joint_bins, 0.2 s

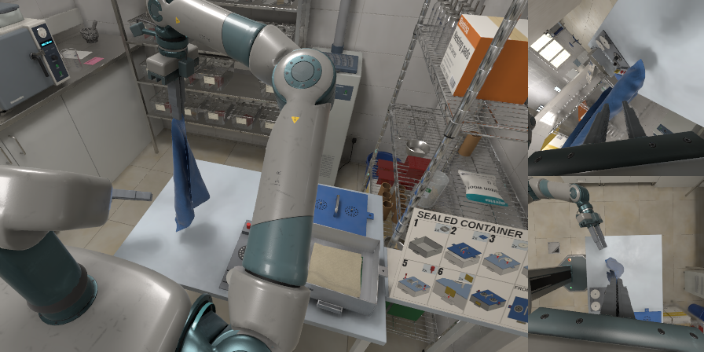R joints 126 3 -92 74 -55 92 -7, 556 111 499, 3 13 -99, 98 -17 0, 2. L joints -3 53 4 121 116 -54 -3, 493 245 204, 36 -91 -21, 49 38 -78, 30. Torso joints 767. Base. Camera -52 -285 912, 71 19 -68, 27 -96 2

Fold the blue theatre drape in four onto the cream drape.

130 128 126 129 129 126 140 6 125 124 131 134 119 130 111 61 128 128 128 128
